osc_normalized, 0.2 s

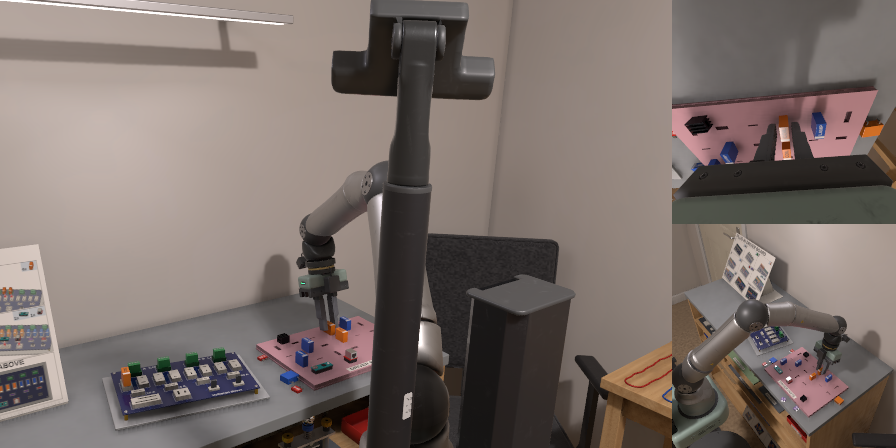R 519 -223 35, -27 -1 -96, 0 -100 1, 21. Base. Camera -530 623 625, 75 -61 -25, -62 -78 4

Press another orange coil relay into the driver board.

[0.000, 0.002, -0.003, 0.000, 0.000, 0.000, 1.00, 0.000, 0.000, 0.000]
